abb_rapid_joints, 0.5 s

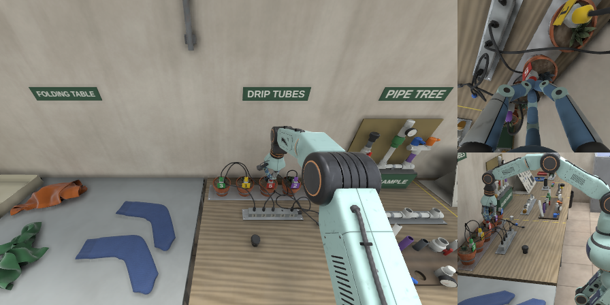R joints 0 46 59 0 60 -1, 669 2 979, 15 0 -99, 99 2 15, 2, tips 0 -5 147, 2 6 148, -14 5 147. Torso joints 282. Base. Camera 58 210 1550, 82 0 -57, 0 -100 0
MoveAbsJ [-0.2,45.8,58.8,-0.2,59.6,-1.0], vmax, fine, tool0;
g_MoveTo 1.6;
Set_thumb [0.0,-5.0,147.2];
Set_index [2.1,6.0,148.2];
Set_middle [-14.1,5.1,146.7];
Set_torso [282.3];
Set_base [0.0,0.0,0.0];

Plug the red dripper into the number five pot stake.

MoveAbsJ [-0.1,47.8,57.3,0.0,60.0,-1.2], vmax, fine, tool0;
g_MoveTo 0.0;
Set_thumb [0.0,2.1,143.1];
Set_index [-7.1,-4.0,141.8];
Set_middle [-3.2,2.2,142.3];
Set_base [0.1,0.0,0.0];
